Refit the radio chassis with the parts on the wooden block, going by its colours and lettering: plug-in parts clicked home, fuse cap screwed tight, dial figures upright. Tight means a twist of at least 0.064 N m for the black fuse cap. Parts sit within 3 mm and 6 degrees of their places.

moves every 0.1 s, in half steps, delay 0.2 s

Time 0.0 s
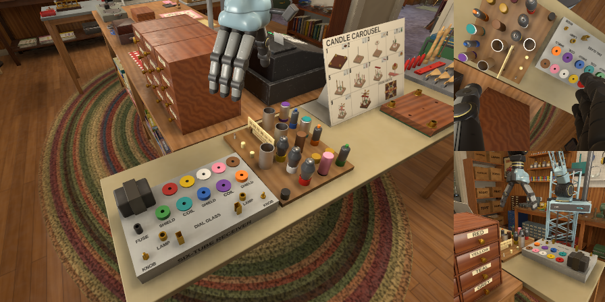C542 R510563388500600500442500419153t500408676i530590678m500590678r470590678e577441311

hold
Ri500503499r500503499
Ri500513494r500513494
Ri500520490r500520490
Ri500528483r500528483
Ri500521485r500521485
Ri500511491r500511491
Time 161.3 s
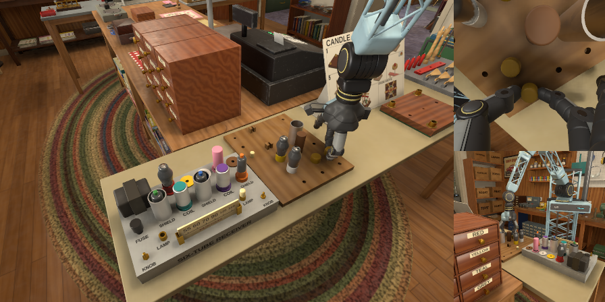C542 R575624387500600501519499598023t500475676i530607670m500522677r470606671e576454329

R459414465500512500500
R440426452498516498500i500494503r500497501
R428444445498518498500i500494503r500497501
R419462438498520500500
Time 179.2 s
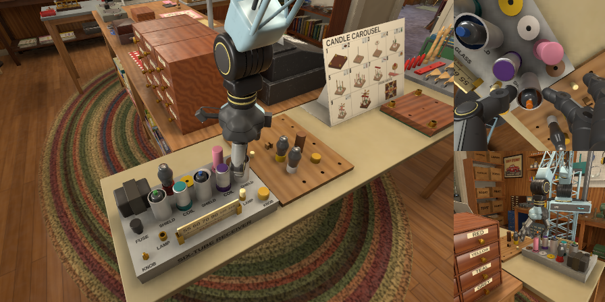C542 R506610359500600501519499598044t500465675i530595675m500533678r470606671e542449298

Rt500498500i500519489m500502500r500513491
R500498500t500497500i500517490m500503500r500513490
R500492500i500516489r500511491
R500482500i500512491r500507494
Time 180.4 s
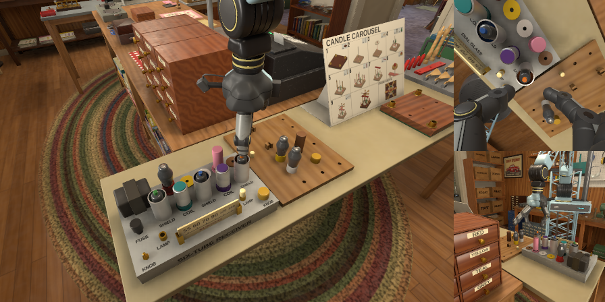C542 R512591364500600501520499598042t500466676i530624657m500531678r470624658e552440291

R579532560500506500500t500502499i500501500m500497499r500501499
R583534563500506500500t500500501m500503501r500502498
R580534564500506500500
R574536555500506500500m500504501
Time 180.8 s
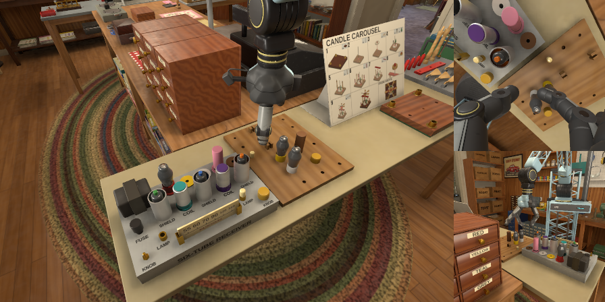C542 R527597376500600500524500597035t500469676i530624657m500527678r470623659e555443301

R559534544500506500500
R536532528r500503497
R515524513
R505514503
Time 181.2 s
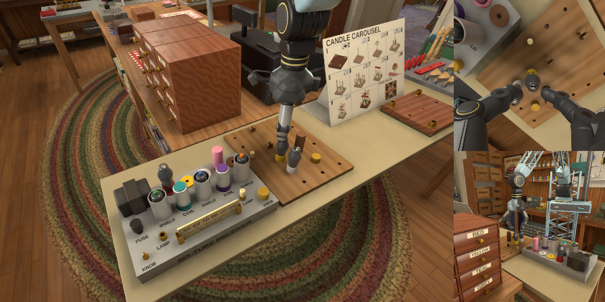C542 R537603384499600500527500596038t500468676i530625657m500530678r470623659e558447310

hold
hold
hold
R498510498
R498520498
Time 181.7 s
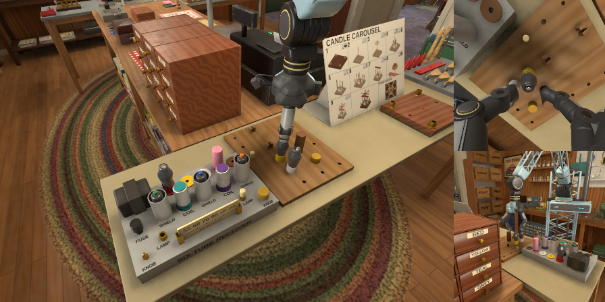C542 R538605384500600500527500596038t500468676i530625657m500530678r470622659e557448311

R498530500
R498528500t500503500m500498500r500502498
R500522500t500506500m500495500
R500514498t500509500m500491500
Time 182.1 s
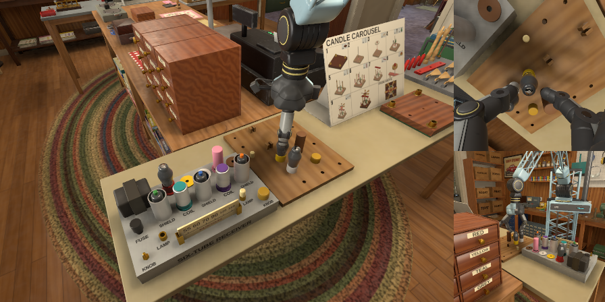C542 R538610384500600500527500596038t500468676i530625657m500530678r470622659e556451314

R500506500m500490500
Rt500506500m500495500
Rt500507498i500499501m500491497
Rt500521491i500494505m500470486r500499500
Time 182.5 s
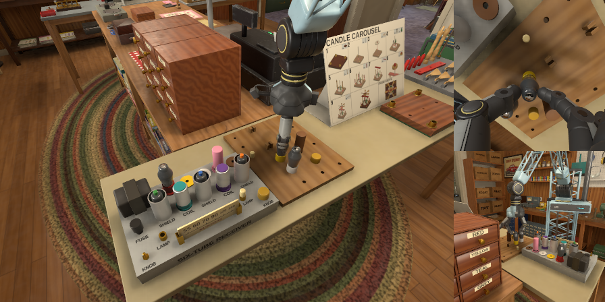C542 R538612384500600500527500596024t500475677i530625657m500522679r470621660e555452315

Rt500532483i500493506m500453472r500496503
Rt500533483i500492506m500452471r500493505
Rt500534483i500492506m500450470r500494504
R500492500t500535482i500492506m500448467r500497502
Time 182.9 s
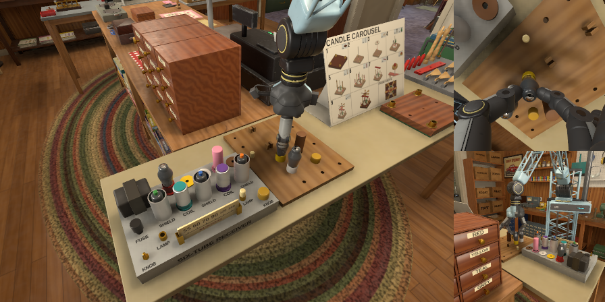C542 R538612384500600500527500596020t500478675i530618662m500521678r470613667e555452315

R500480500i500492505r500499500
R498456498i500492505
R489430496i500492505
R473412489500498500500i500492505r500504497
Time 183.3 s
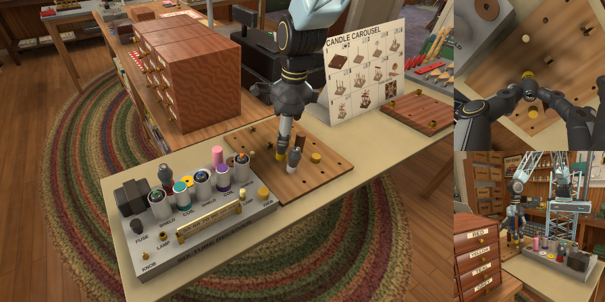C542 R537608384500600500527500596020t500478675i530608669m500521678r470604673e556450313

R454408482500494500500i500492505
R436418474500492500500
R421432468500492500500
R410446464500490498500
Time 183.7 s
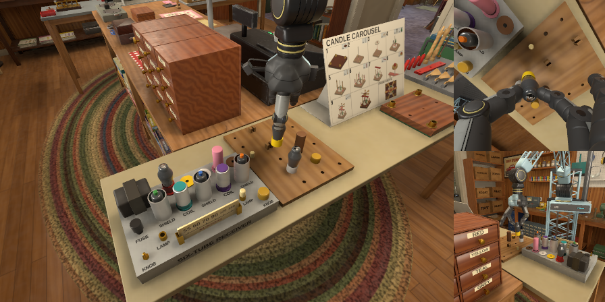C542 R529591381499600501524499597020t500478675i530599675m500521678r470602674e558442301

R401456462500488500500
R399466460500488500500
R399474460502490500500
R396482459502490500500
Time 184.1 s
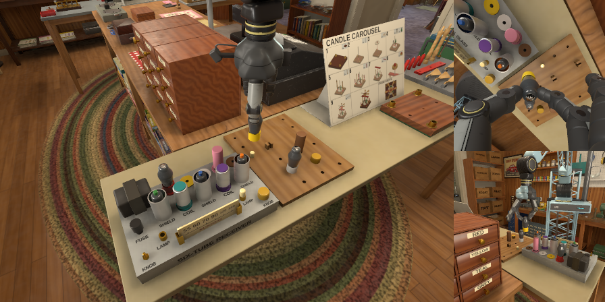C542 R508580372500600501516499599020t500478675i530598675m500521678r470602674e554440293

R394490457500488500500
R396498459500488502500
R399512460500488502500
R403528462502490502500
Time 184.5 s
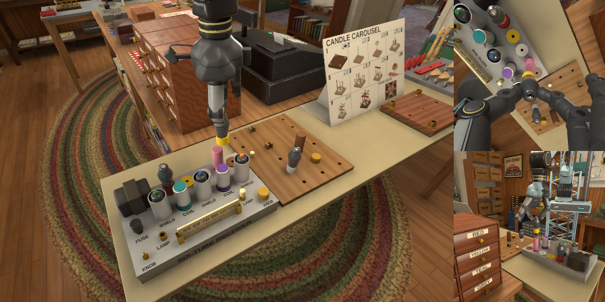C542 R489579365500600502509498600020t500478675i530598675m500521678r470602674e547442289

R414550468502492500500
R436568476500492500500
R458580484
R478576492500498502500
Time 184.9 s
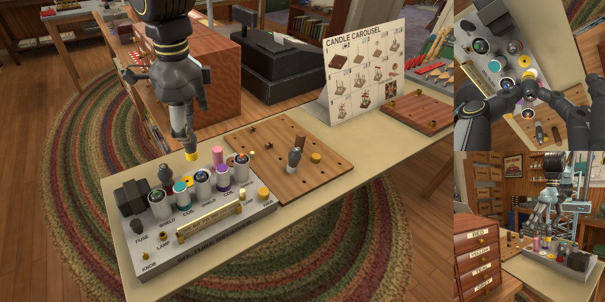C542 R472588358500600503502497600020t500478675i530598675m500521678r470602674e536449289

R491556496
R498532498
R502512502
hold
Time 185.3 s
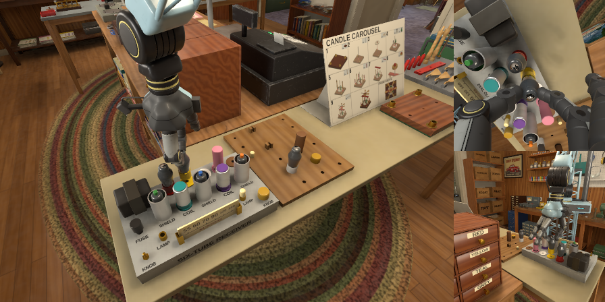C542 R469600357500600503502497600020t500478675i530598675m500521678r470602674e530455292

hold
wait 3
R502500498
R502508498
R502514498
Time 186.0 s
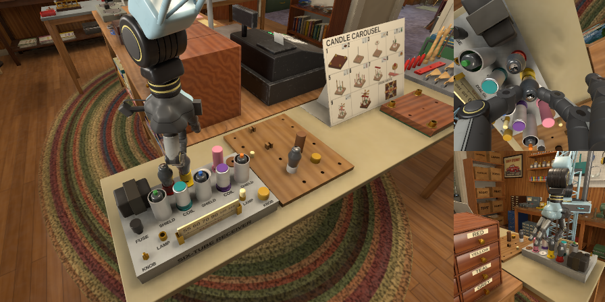C542 R469600357499600503502497600020t500478675i530598675m500521678r470602674e530455292

R500518500
R500516500
R500516500
R500518500
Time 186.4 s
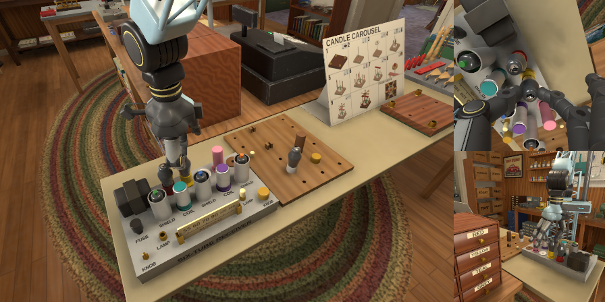C542 R469603357500600503502497600020t500478675i530598675m500521678r470602674e529456293

R500522500
R500528500m500447465
Rt500535481m500447466
R500526502498500498500
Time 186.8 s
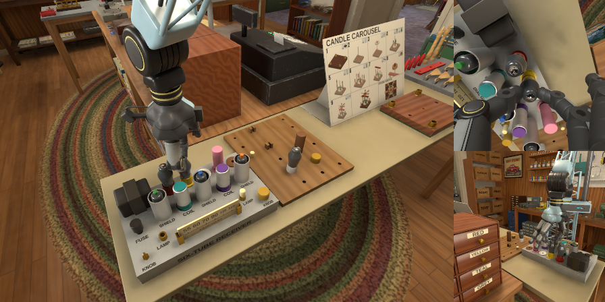C542 R469604357499600503502497600020t500479675i530598675m500522677r470602674e528457294

R500514502
R500504500
R500502500
hold
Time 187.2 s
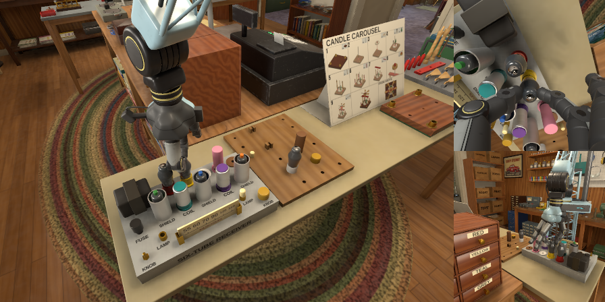C542 R469604357500600502502498600020t500478675i530598675m500521677r470602674e528457294

hold
R500500500t500519492m500470487r500503498
R500498500t500501500m500499500r500501500
Rt500499500m500500501
Rm500501500
Rt500500499
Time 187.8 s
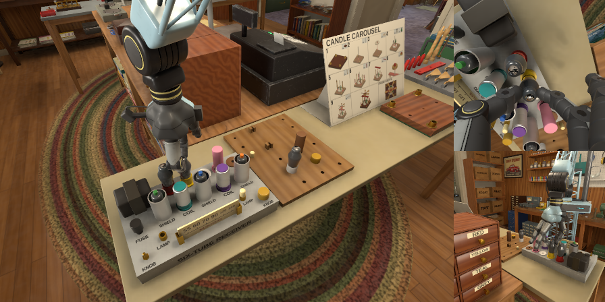C542 R469604357500600502502498600024t500476675i530598675m500523678r470601674e528457294

R500496500t500500499i500502499m500501499
R500484500t500496500i500506497m500505500r500505497
R502470502t500493500i500515491m500507500r500513491
R509456502500498500500i500515491m500505500r500515489
R521450504500496500500t500496501i500513491m500502500r500510493
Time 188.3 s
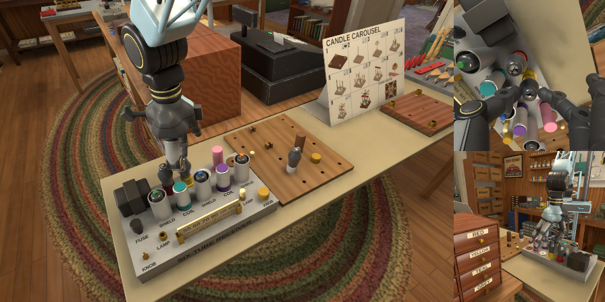C542 R469601357500600502502498600032t500473675i530605672m500527678r470607671e530455293

R545460510500492500500i500510492r500511491
R568478513500488500500i500508493r500508493
R589496520500486498500i500508493
R604506521498484498500r500503497
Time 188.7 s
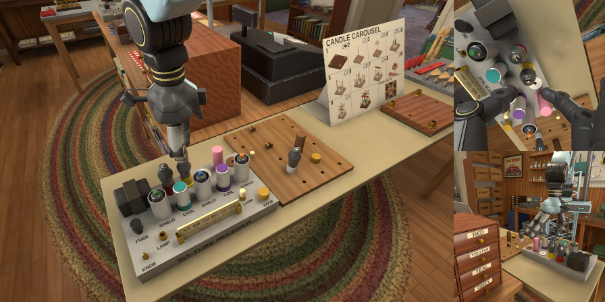C542 R475593358499600503498497600038t500469676i530618663m500529678r470620661e537449292

R610510524498482498500
R613510525498482500500r500501499
R612512523500482500500
R612512523500482498500
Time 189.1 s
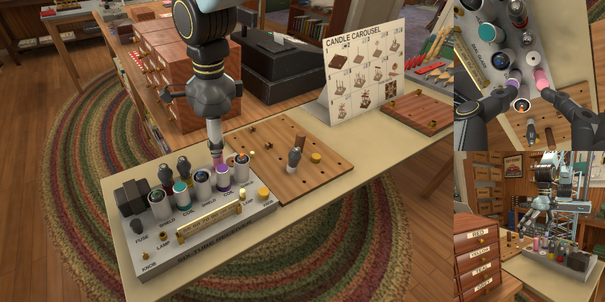C542 R496594362500600502486498599038t500468676i530624657m500529678r470624657e548444296

R610512524500482498500
R610514524498482498500
R612516523498482498500
R608520522498482498500
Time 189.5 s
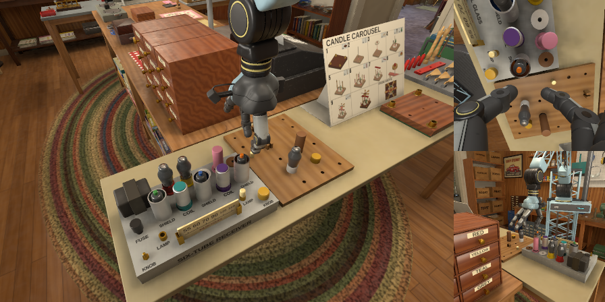C542 R518597367499600501473499596038t500468676i530624657m500529678r470624657e559441300

R596524520500484498500
R583526517500486500500
R553528510
R525524505
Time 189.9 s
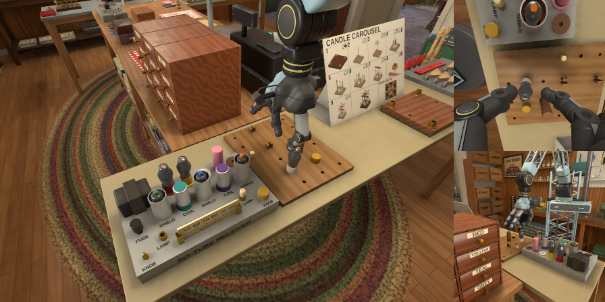C542 R539601371500600500461500592038t500468676i530624657m500529678r470624657e568441306

R504516501500500498500
hold
hold
hold
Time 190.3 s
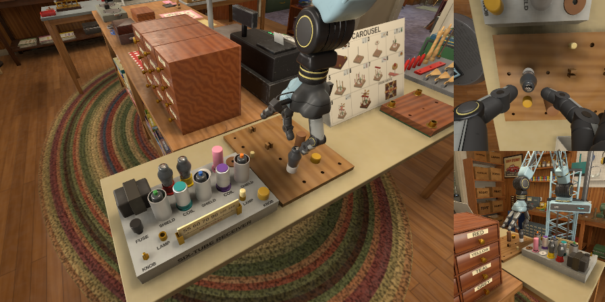C542 R544605372500600500459500591038t500468676i530624657m500529678r470624657e569443309

hold
R500510500
R498522500
R498530498
R500530500t500502500m500499500
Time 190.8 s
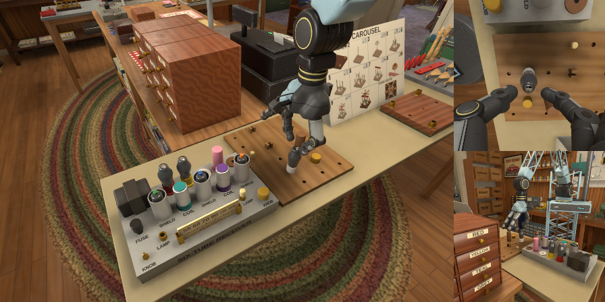C542 R544608373500600500459500591038t500468676i530624657m500529678r470624657e568443310

R500522500t500505500m500495500
R500514500t500509500m500492500
Rt500511500m500490500
Rt500504499m500495499
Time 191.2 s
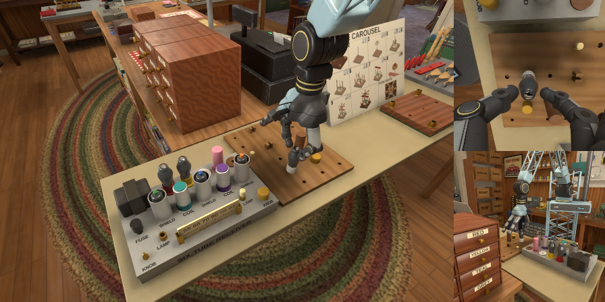C542 R544612373500600500459500591030t500473676i530624657m500525678r470624657e566446313

Rt500514494i500496504m500478491r500496504
Rt500527487i500493506m500458477r500493506
Rt500535481i500493506m500449467r500493506
Ri500492506r500492506
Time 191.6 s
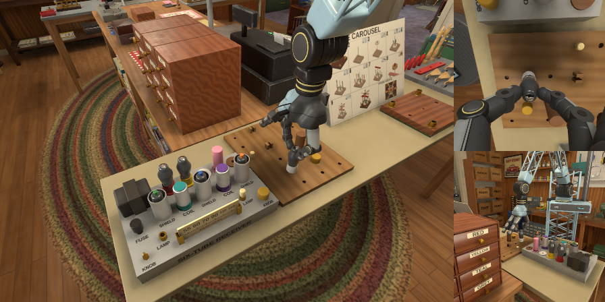C542 R544612372500600500459500591021t500477675i530620661m500521677r470620661e566446314

Rt500535482i500492506m500449468r500492506
R500492500i500492506r500492506
R500478500i500492505r500492505
R494456499i500492505r500492505
